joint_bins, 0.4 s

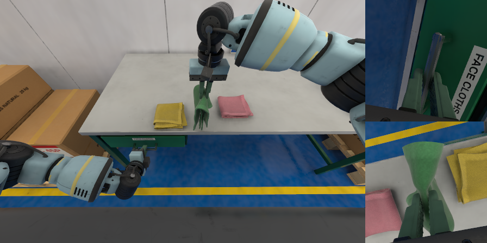R joints 126 20 -86 82 -85 97 -117, 555 -77 970, 0 0 -100, -1 100 0, 9. L joints 92 40 -123 117 -18 -81 29, 475 188 691, 87 0 -50, 50 1 87, 12. Torso joints 371. Base. Head 0 52. Camera 202 0 1266, 61 0 -79, 0 -100 0

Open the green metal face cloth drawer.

128 128 128 128 128 128 128 13 126 128 122 136 123 118 130 1 128 128 128 128 128 128
